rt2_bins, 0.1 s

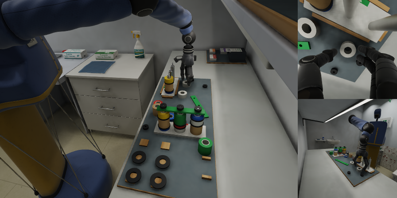R 918 52 59, 0 0 -100, 6 100 -1, 57, tips 0 -41 177, 15 40 178, -15 39 178. Camera 561 -896 600, 9 82 -56, 98 -16 -8

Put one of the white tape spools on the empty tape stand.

0 128 128 123 128 128 128 159 128 128 128 128 128 128 128 128 128
